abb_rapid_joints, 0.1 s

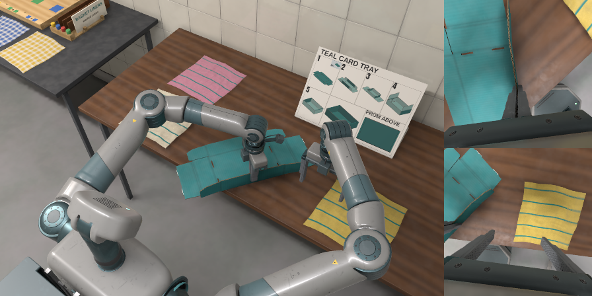R joints 111 41 -99 86 -75 96 -136, 657 -291 146, -1 0 -100, 0 -100 0, 128. L joints 104 7 -103 80 106 -81 32, 636 -44 38, 0 0 -100, -62 -79 0, 2. Torso joints 508. Base. Camera -120 -497 1257, 51 39 -77, 58 -81 -4
T_ROB_R: MoveAbsJ [111.1,41.4,-98.8,85.9,-74.8,96.5,-135.9], vmax, fine, tool0;
T_ROB_R: g_MoveTo 128.0;
T_ROB_L: MoveAbsJ [104.2,6.9,-103.5,79.8,105.9,-81.4,32.0], vmax, fine, tool0;
T_ROB_L: g_MoveTo 2.2;
Set_torso [508.1];
Set_base [0.0,0.0,0.0];

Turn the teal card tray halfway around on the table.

T_ROB_R: MoveAbsJ [111.0,41.4,-98.9,85.9,-74.8,96.4,-135.8], vmax, fine, tool0;
T_ROB_L: MoveAbsJ [104.5,4.8,-104.9,75.5,107.5,-81.0,40.9], vmax, fine, tool0;
T_ROB_L: g_MoveTo 3.5;
Set_torso [508.9];
Set_base [-0.2,0.0,0.0];
